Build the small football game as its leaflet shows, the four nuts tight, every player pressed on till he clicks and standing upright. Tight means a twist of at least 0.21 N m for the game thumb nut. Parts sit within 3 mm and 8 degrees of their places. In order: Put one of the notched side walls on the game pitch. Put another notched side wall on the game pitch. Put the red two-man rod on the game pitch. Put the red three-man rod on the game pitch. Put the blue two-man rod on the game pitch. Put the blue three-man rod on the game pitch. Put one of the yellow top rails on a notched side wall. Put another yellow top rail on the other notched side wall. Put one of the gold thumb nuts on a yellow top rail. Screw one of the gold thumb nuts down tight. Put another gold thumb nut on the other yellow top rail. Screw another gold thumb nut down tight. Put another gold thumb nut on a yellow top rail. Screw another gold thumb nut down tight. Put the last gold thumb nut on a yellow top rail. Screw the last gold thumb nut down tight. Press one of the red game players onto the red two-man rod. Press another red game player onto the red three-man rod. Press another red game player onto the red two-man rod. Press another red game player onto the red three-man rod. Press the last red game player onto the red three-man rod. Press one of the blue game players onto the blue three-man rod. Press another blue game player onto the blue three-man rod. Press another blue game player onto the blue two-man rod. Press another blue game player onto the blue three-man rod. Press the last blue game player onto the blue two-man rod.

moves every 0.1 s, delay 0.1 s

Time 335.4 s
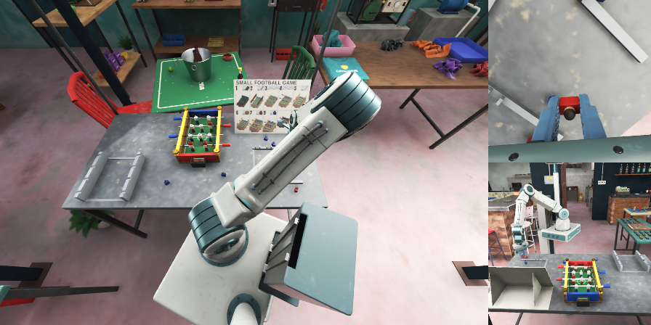C556 R551674384501600501570499571022e545553322 E433556

R437482529500511501500e467488524
R438493529500511500500e468496528
R438497530500512500500e468500530
R438500529500512500500e467503530
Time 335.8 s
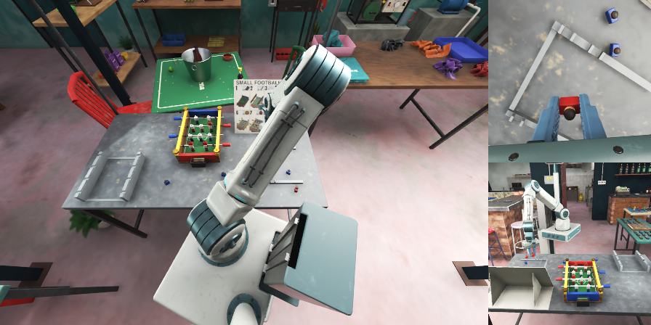C556 R525666396501600500581499559022e530547331 E433556

R438500530500512500500e466505530
R438500530500512500500e465507529
R437500530500512501500e464509528
R438500529501511501500e464511526
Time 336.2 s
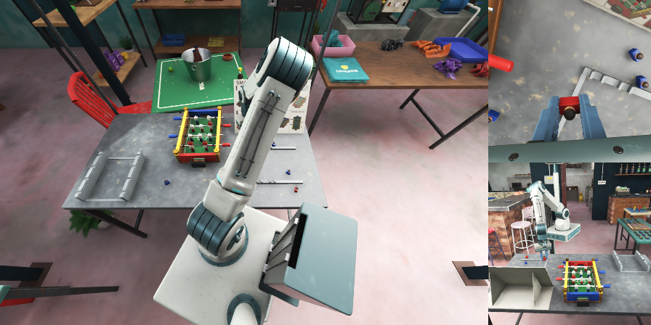C556 R500666408501600500590499544022e516549343 E433556

R438500529501511500500e463514525
R438500530501511500500e461516525
R437500530500512500500e460519524
R437500530500512500500e459521523
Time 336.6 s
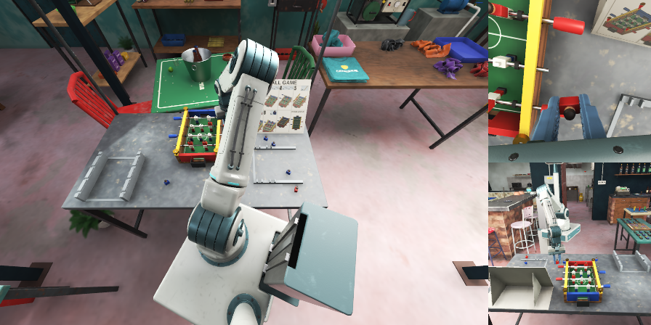C556 R474665420500600500596500529022e501554354 E433556

R437500530500512500500e457524521
R439500529501511500500e457527519
R443503527501511500500
R456511521501508500500
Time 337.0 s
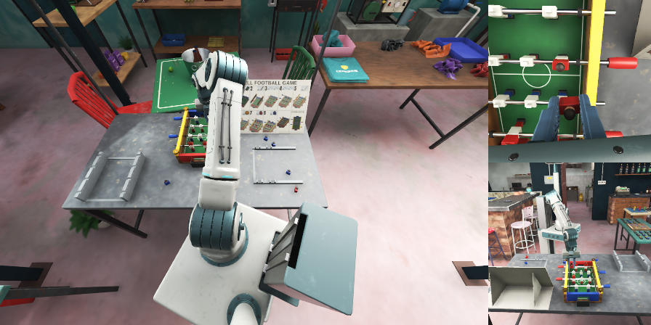C556 R449666432500600500599500512022e484564363 E433556

R470519515501505500500
R486522507500503501500
R495518502
R500510500
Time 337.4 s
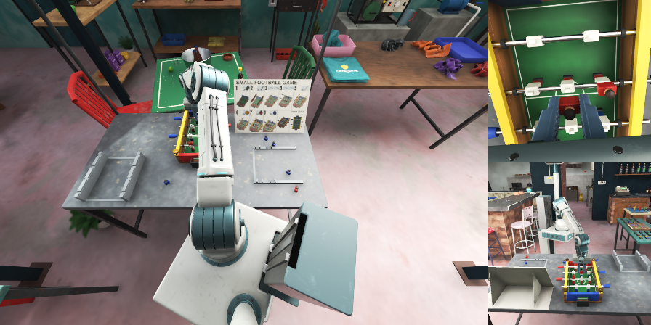C556 R435672438500600500600500503022e473575367 E433556

hold
hold
hold
R500501500
R499503500501500499500
